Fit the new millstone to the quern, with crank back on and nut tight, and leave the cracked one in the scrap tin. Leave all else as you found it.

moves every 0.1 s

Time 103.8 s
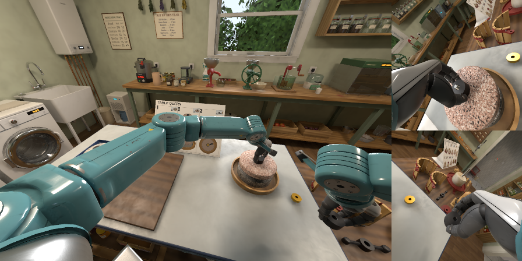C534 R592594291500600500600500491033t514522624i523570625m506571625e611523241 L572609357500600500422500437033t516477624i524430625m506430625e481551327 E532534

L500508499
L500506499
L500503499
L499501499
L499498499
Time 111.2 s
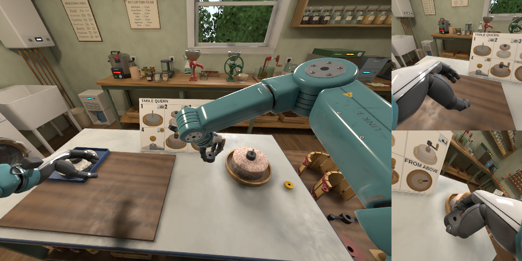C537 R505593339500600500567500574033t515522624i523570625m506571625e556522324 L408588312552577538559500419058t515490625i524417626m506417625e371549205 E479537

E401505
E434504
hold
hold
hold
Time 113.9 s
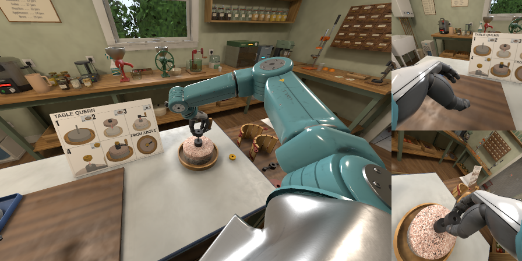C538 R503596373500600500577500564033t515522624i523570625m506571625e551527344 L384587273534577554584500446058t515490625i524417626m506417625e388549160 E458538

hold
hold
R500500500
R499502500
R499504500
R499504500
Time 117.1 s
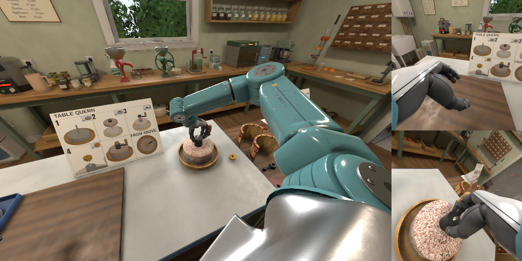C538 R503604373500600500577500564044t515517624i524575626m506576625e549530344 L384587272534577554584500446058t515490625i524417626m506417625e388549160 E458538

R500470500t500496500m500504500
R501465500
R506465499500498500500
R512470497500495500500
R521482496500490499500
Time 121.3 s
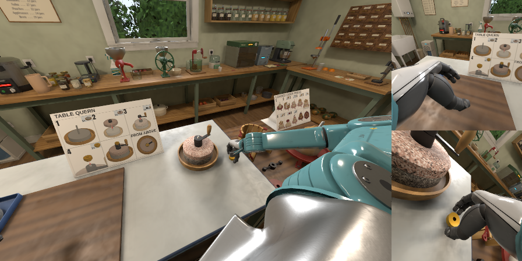C538 R548632366500600500483500599047t515516624i524577625m506578626e609549311 L384588273534577554584500446058t515490625i524417626m506417625e388549160 E458538

hold
R499500500
hold
R499500501
hold
R500500500
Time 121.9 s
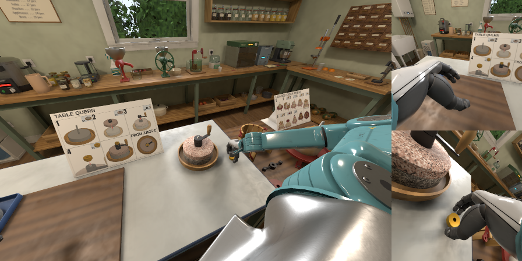C538 R548632367500600500483500599047t515516624i524577625m506578626e608549311 L384588273534577554584500446058t515490625i524417626m506417625e388549160 E458538

hold
Rt500505501i500496501m500494500
hold
Rt500505500i500495500m500494499
Rt500505500i500493500m500494500
Rt500505500i500493500m500495500
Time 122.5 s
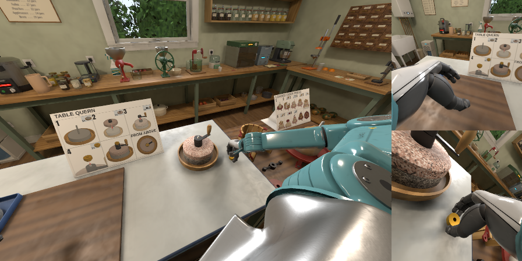C538 R548632367500600500483500599035t515521625i524571626m506570625e608549311 L384588273534577554584500446058t515490625i524417626m506417625e388549160 E458538

Ri500494500m500495500
Rt500501500i500498500m500499500
Rt500508498i499496498m500496498
Rt501516496i499492498m500493497
Rt501521494i499490497m500491496
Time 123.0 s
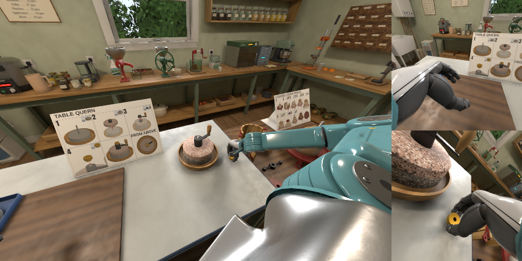C538 R548633367500600500483500599029t515523624i524567625m506567625e608549311 L384588273534577554584500446058t515490625i524417626m506417625e388549160 E458538

Rm500491497
Rt501520495i498489497m500490497
hold
hold
hold
R500489500
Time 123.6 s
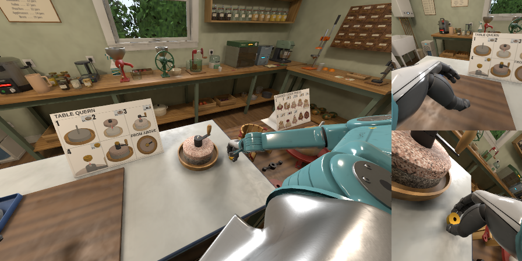C538 R548633367500600500483500599028t515524624i524567625m506567625e608549311 L384588273534577554584500446058t515490625i524417626m506417625e388549160 E458538

R500478500e506495492
R500467500e508493489
R500460500500499500500e509495486
R499455500500497500500e509498485
R497456500500494500500e507498489
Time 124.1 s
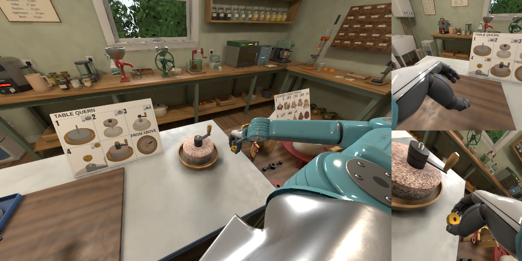C538 R548615367500600500481500598028t515524624i524567625m506567625e612547304 L384587273534577554584500446058t515490625i524417626m506417625e388549160 E458538

R494464501500490500500e505498493
R492471502500486500500e503498496
R492475502500483500500
R491477502500482500500
R491478502500481500500
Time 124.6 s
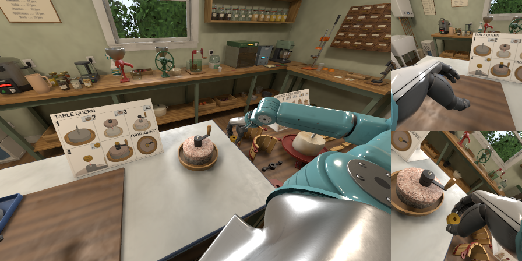C538 R544599367500600500457500590028t515524624i524567625m506567625e613546302 L384588273534577554584500446058t515490625i524417626m506417625e387549160 E458538

R490477502500481500500
R488477502500482500500
R484479503500482500500
R472484504500482500500
R461490506500484500500
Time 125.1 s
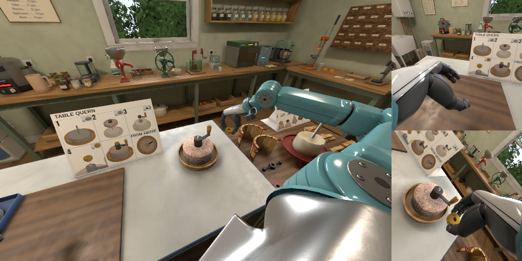C538 R535588369500600500429500570028t515524624i524567625m506567625e610544309 L384588273534577554584500446058t515490625i524417626m506417625e387549160 E458538

R453496508500486500500
R450499508500488500500
R452499507500490500500
R457499507500491500500
R464500506500492501500
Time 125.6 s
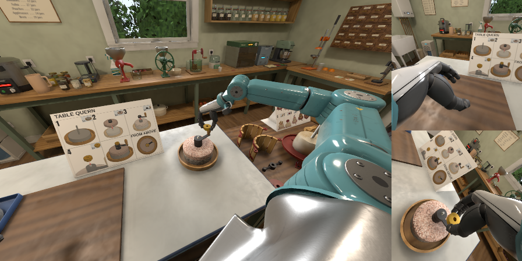C538 R512587372500600500416500555028t515524624i524567625m506567625e595541327 L384588273534577554584500446058t515490625i524417626m506417625e388549160 E458538

R471500504500492501500
R484499503501486500500
R495499501501479500500
R500500500500468500500
R500500500500459500500
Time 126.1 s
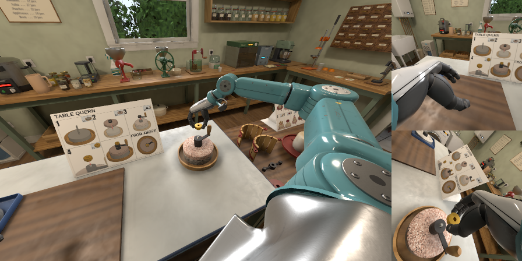C538 R502587373501600500402501522028t515524624i524567625m506567625e587540333 L384588273534577554584500446058t515490625i524417626m506417625e387549160 E458538

R500500501500453500500
R500500500500451500500
R500499500500451501500e460497520
R500500500500451500500
R500499500501451500500
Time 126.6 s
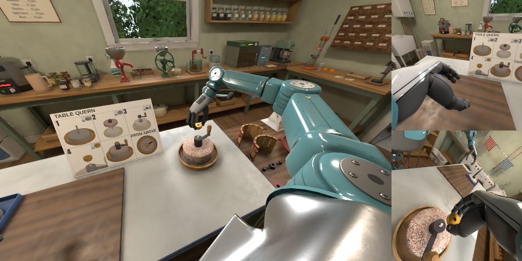C538 R502587373499600500420499439028t515524624i524567625m506567625e569539341 L384588273534577554584500446058t515490625i524417626m506417625e388549160 E458538

R499500499501451499500e448496514
R500500499501451499500
R500499500501451499500
R501500500500454498500e455494502
R500500500501458498500t502520494e462484500
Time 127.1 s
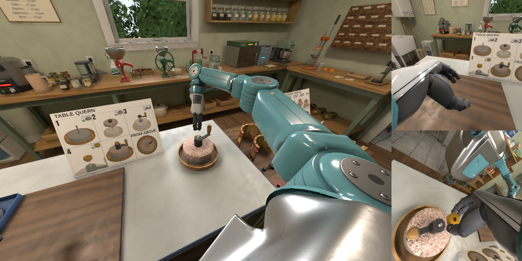C538 R502587373499600499496499400028t515524624i524567625m506567625e544538345 L384588273534577554584500446058t515490625i524417626m506417625e388549160 E458538

R501499500501462499500e471479498
R501499500501466499500e478479496
R501503500501475499500
R501511501501487499500
R501518501
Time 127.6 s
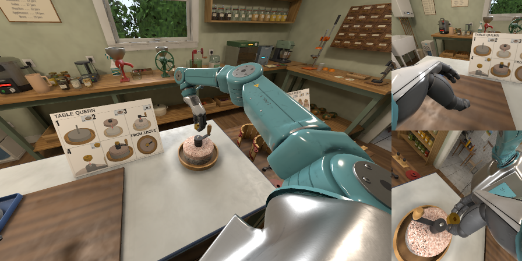C538 R503589373500600500546500411028t516524624i524567625m506567625e535531344 L384587273534577554584500446058t515490625i524417626m506417625e388549160 E458538

R500518500
R500514500
R500511500
R500507500
hold
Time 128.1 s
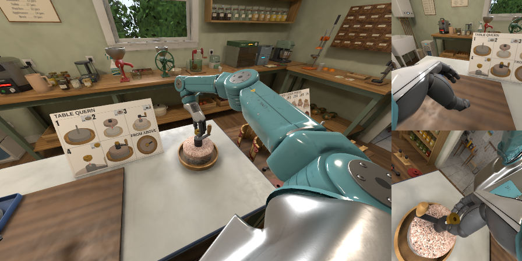C538 R503596373500600500546500411028t516524624i524567625m506567625e534535344 L384587273534577554584500446058t515490625i524417626m506417625e388549160 E458538

hold
hold
R500501500
R501503499
R502504499
R501504499
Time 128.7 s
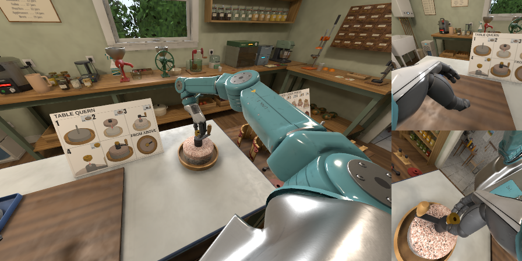C538 R503598373500600500546500411028t516524624i524567625m506567625e535535344 L384587273534577554584500446058t515490625i524417626m506417625e388549160 E458538

R500504500
R500505500
R500505500
R500505500
R500504500
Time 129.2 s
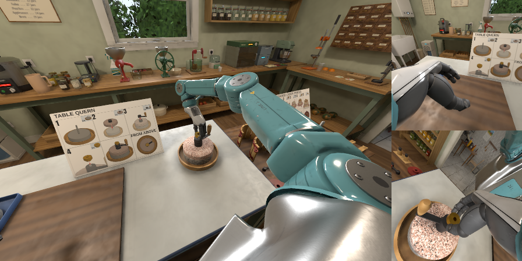C538 R503600373500600500546500411028t516524624i524567625m506567625e535537344 L384587273534577554584500446058t515490625i524417626m506417625e388549160 E458538

hold
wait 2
R500502500500502500500t501519495i499491497
R500502500500510500500
R500502500500521500500e507501501
R500502500500536500500t501518496i498491499
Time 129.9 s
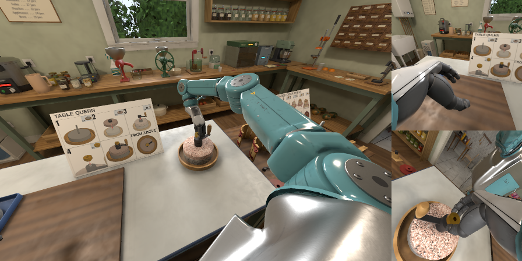C538 R503600373500600500532500405028t516524624i524567625m507567625e536537345 L384587273534577554584500446058t515490625i524417626m506417625e388549160 E458538

R500502501500547500500m499491497
R501502501500552501500i498491498e542498501
R501502501500553501500
R501502501500553500500
R501502501499553500500e555498489
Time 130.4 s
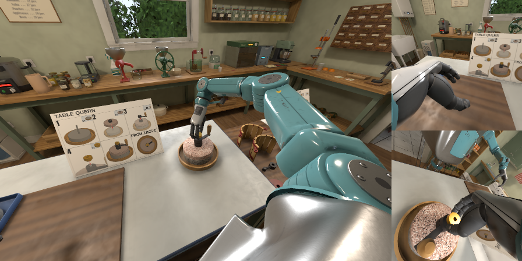C538 R503600373501600501446501416028t516524624i524567626m506567625e557537344 L384588273534577554584500446058t515490625i524417626m506417625e388549160 E458538

R501502501500553501500
R501502501500553501500
R501502501500551501500
R502502501500549500500
R502502501500546500500
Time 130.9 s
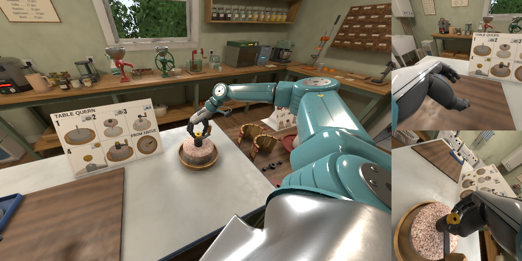C538 R503600373501600500400501493028t516524624i524567626m506567625e582537336 L384588273535577554584500446058t515490625i524417626m506417625e388549160 E458538

R502502501500542501500
R502502500500539501500
R501502500500539501500
R501502500500539500500e503505497
R502502500500541500500
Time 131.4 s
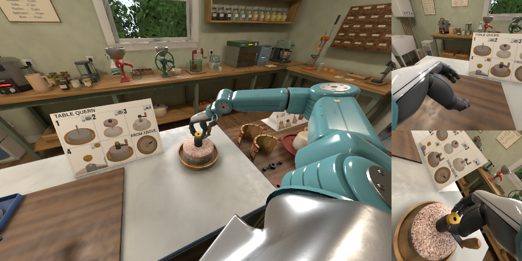C538 R503600373500600500421500561028t516525624i524567626m506567625e588538332 L384587273534577554584500446058t515490625i524417626m506417625e388549160 E458538

R501502500500546500500
R501502500500550500500e478498514 Le501500500
R501502500500552500500
R501502500500552500500
R501502500500552499500t500517496e456494519
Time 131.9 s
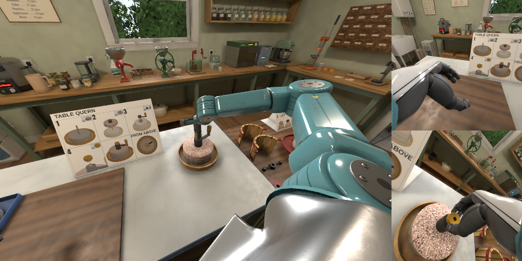C538 R502600373499600500498500600028t516524624i524567626m506567625e575538339 L384588273534577554584500446058t515490625i524417626m506417625e388550160 E458538

R501502500500553499500e450491517
R501502500500553499500
R501501500500553499500
R501501499499552499500e460502506
R501502499499552499500e461495503
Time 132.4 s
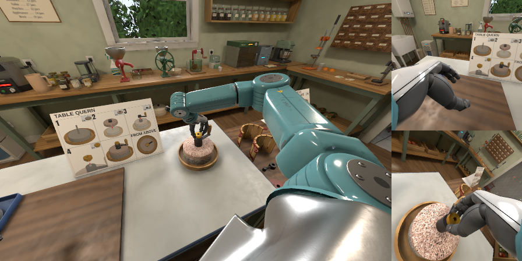C538 R503600373499600500580500559028t515524625i524567626m506567625e552536345 L384587273534577554584500446058t515490625i524417626m506417625e388549160 E458538

R501502499499552499500e461490501
R501501499500549500500e468488499
R501501499500542500500
R500501499500530500500e484499499
R500501499500515500500
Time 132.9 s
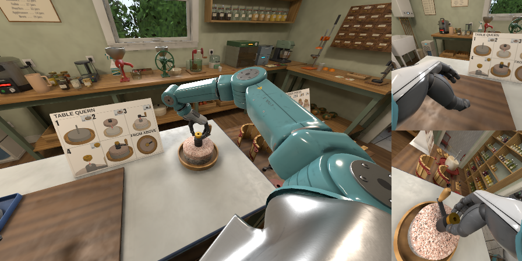C538 R503600373500600500599500484028t516524625i524567625m506567625e538533344 L384587272534577554584500446058t515490625i524417626m506417625e388549160 E458538

R500501499500505500500
hold
hold
R500500500500500500500
hold
hold
hold
R500500500
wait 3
R500501500500499500500t500514496i499493498m500494498
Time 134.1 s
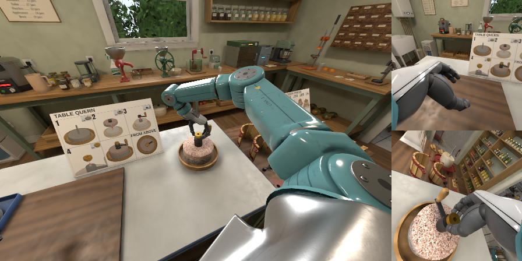C538 R503600373500600501598500479028t515524625i524567626m506567625e537533344 L384587273534577554584500446058t515490625i524417626m506417625e388549160 E458538

R500502499499496500500t500505499i500497499m500498499
R500502499499488500500t500499500i500501500m500501500
R500501500500477500500i500501500
R500501500500462500500t499498500i500502500m500502500
R500500500500451500500t499498500i500502500m500503500e526488499
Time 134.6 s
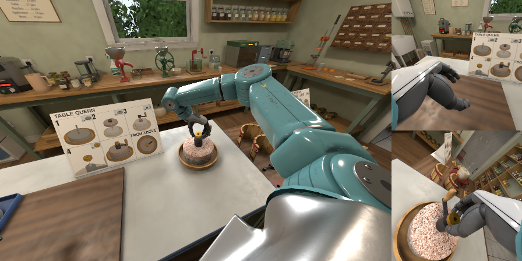C538 R503601373500600500597500523033t516521625i524569626m506569625e541531344 L384587273534577554584500446058t515490625i524417626m506417625e388549160 E458538

R501500500500446500500t499495500i500506500m500506500
R500499500500445500500i500506500m500506500
R500500500500446501500t500498500m501504500
R500500500500446501500
R500500500500445500500t500501500
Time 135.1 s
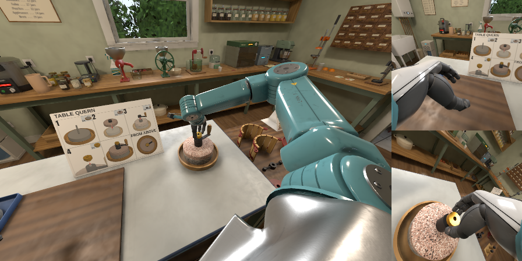C538 R503601373500600500533500594043t515518625i524575626m506575625e561529343 L384587273535577554584500446058t515490625i524417626m506417625e388550160 E458538

R500500500500445500500e554519484 Le500501500
R501500500500445500500
R502500501500446500500
R501499501500450501500
R500499501499454501500
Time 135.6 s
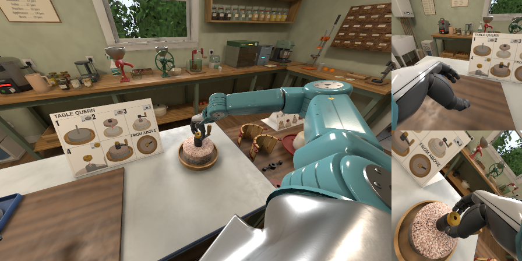C538 R503600372501600500440500580042t515518625i524575626m506575625e585538334 L384587273534577554584500446058t515490625i524417626m506417625e388550160 E458538

R500500501499458501500
R500500502499460501500
R501500502500462501500
R500500501500462500500
R500500501500460500500
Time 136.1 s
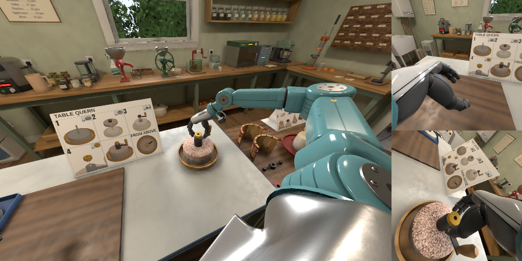C538 R503600373501600500402501521042t515518625i524575626m506575625e587539333 L384587273534577554584500446058t515490625i524417626m506417625e388550160 E458538

R500499501500458500500
R500499500500453501500
R499500499500448501500
R499500500500445500500
R499500500500445500500
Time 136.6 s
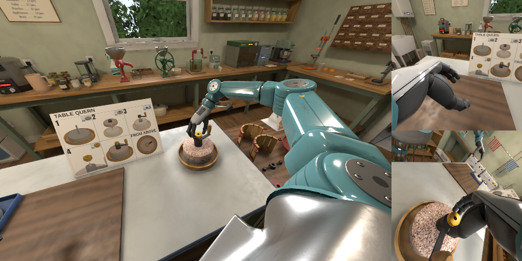C538 R503600373500600500424500435042t515518625i524576626m506575625e570539341 L384587273534577554584500446058t515490625i524417626m506417625e388550160 E458538

R499500499500445500500
R500500499500444499500e441501510
R500500500501444498500
R500499501501446499500e450497501
R500500500501453499500
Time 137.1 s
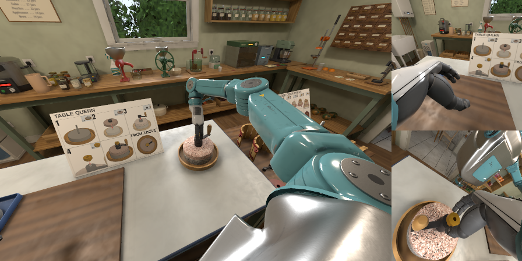C538 R503600373498600499512499401042t515518625i524576626m506575625e542540345 L384587273534577554584500446058t515490625i524417626m506417625e388550160 E458538

R501499500501462498500
R501500501501477498500
R500500501
hold
hold
R501500500500500500500t500506500i500494500m500495500
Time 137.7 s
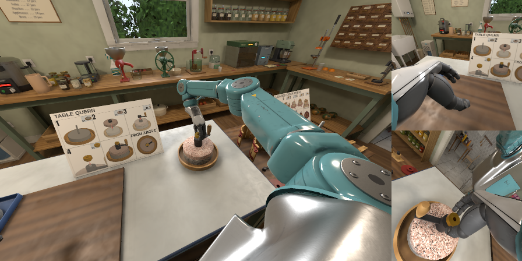C538 R503600373500600500539500408042t515518625i524576626m506575625e536540345 L384588273534577554584500446058t515490625i524417626m506417625e388550160 E458538

hold
R500500500t500506500i500494500m500495500
Rt500500499i500494500m500495500
Ri500494500m500495500
Rt500502500i499499500m500499500
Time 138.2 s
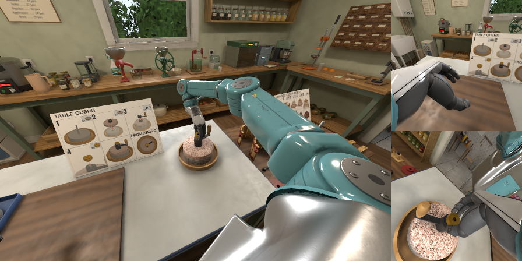C538 R503600373500600500539500408031t515522624i524568626m507569626e536540345 L384588273534577554584500446058t515490625i524417626m506417625e388550160 E458538

Rt500509499i499498499m500498499
Rt501516497i499495498m500496498
Rt501519495i499492497m500493497
hold
R500500500500505500500i499491498m499492497
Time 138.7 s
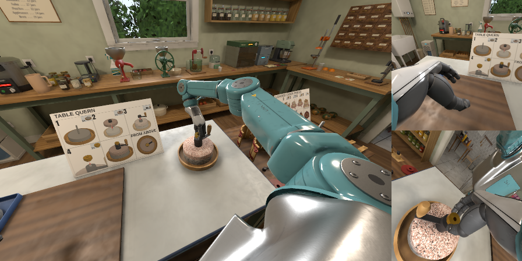C538 R503600373500600500538500408028t515525624i524567625m507568625e536540345 L384588273534577554584500446058t515490625i524417626m506417625e388550160 E458538

R500500500500515500500
R500500500500529500500t502517496
R500500500500542500500e528499501
R500500500500551500500
R500500500500555500500
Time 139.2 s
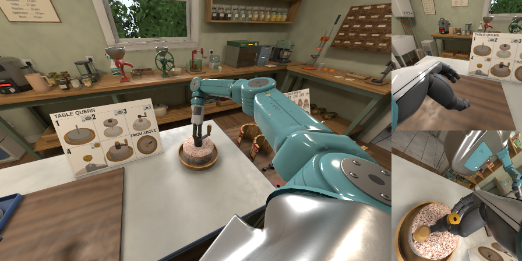C538 R503600373501600500471500404028t515525624i525567625m506568625e547540345 L384587273534577554584500446058t515490625i524417626m506417625e388550160 E458538

R500500500500556501500e559497492
R500500500500556501500
R501500501500555501500
R501500501500555501500e552497480
R501500501501553500500
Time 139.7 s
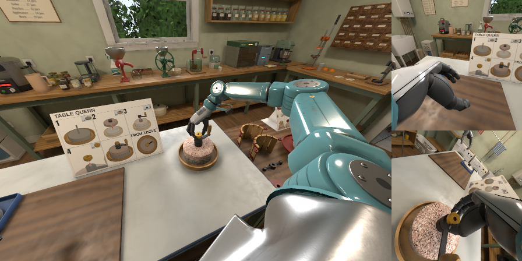C538 R503600373501600500403501474027t515525624i525567626m506569625e576539339 L384587273534577554584500446058t515490625i524417626m506417625e388550160 E458538

R501500501501548500500
R501501501501543501500
R501501501500540501500
R501500500500540500500
R501500500501540500500
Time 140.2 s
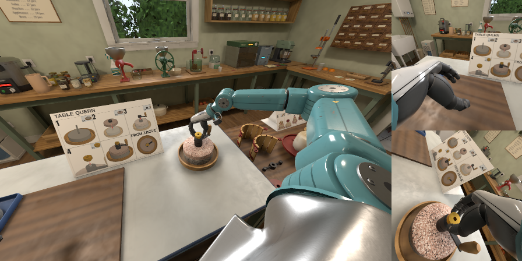C538 R503600373500600499413501549027t515525624i525567626m506569625e588539332 L384588273534577554584500446058t515490625i524417626m506417625e388550160 E458538

R501501500501541500500
R501500501501542500500
R501500501501544500500
R501500501500549499500
R501500501500554499500
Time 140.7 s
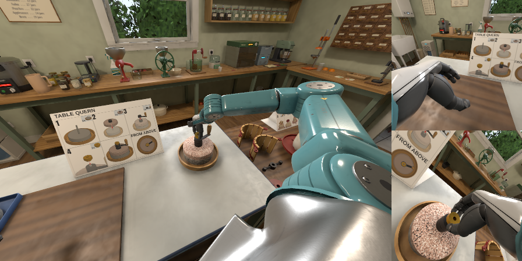C538 R503600373500600499477501597027t516525624i525568626m506568625e582539336 L384588273534577554584500446058t515490625i524417626m506417625e388550160 E458538

R501500501501556500500i497489497e455492521
R501500500501556500500
R501500500500556499500e450490515
R501500500500555499500
R501500500500555499500
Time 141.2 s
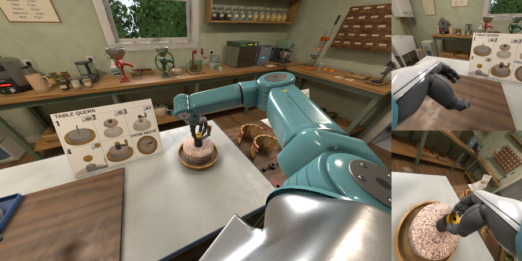C538 R503601373499600500571500571028t516525624i524567625m506568625e557536344 L384588273534577554584500446058t515490625i524417626m506417625e388550160 E458538

R501501500500555499500e460499504
R501501499500555499500e460489501
R501500499500552500500e468490499
R501500500500544500500e476494498
R501500500500531500500
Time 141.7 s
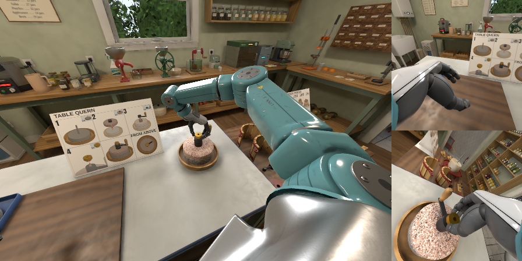C538 R503600373500600500600500494028t516524624i524567625m506567625e539533344 L384587272534577554584500446058t515490625i524417626m506417625e388550160 E458538

R501500499500515500500
R501500499500504500500
hold
Rt500518495i499491497m501494498
R500500500500500500500
hold
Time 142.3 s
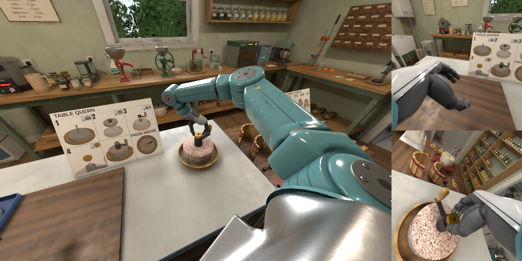C538 R503600373500600500598500479028t516524624i524567625m506568625e537533344 L384587272534577554584500446058t515490625i524417626m506417625e388550160 E458538

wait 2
R501500500500499500500t500512497i499494499m500495499
R501500500500496500500t500504500i500498500m500499500
R501500500500487500500t500499500i500501500m500501500
R500500500500477500500t500499500i500501500m500501500
R500500500500463500500t500499500i500502500m500502500
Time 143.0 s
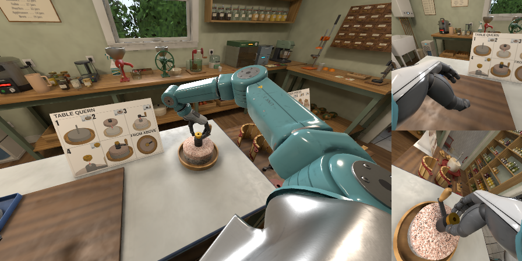C538 R503600373500600500600500497032t516522625i525568625m506569625e539532344 L384587272534577554584500446058t515490625i524417626m506417625e388550160 E458538

R500500500500451500500t500499500i500503500m500503500e525488499
R501500499500446500500t499495500i500506500m500506500
R500500500500445500500
R500500500500445500500t499498500i499504500
R500500500500446500500
